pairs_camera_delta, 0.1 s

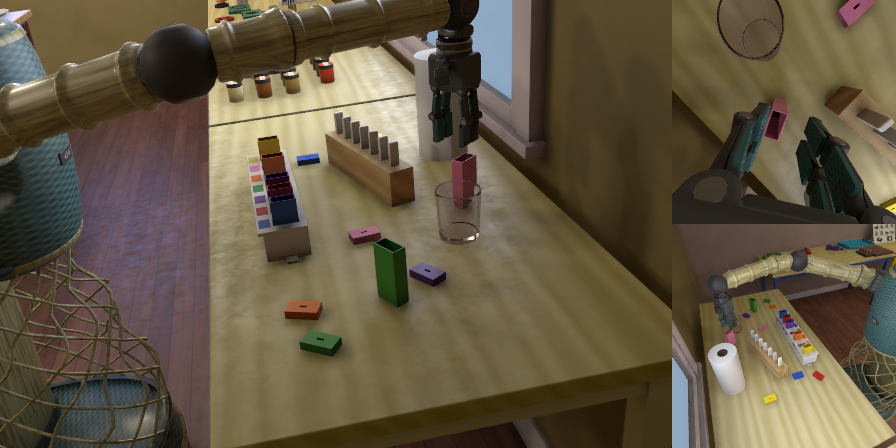R 222 -171 1294, 9 89 45, -74 -24 63, 43. Camera 604, -11 -89 -45

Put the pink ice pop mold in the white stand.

position x=+9 y=+13 z=+5 rotation rx=-0.1 ry=+2.6 rz=+0.8
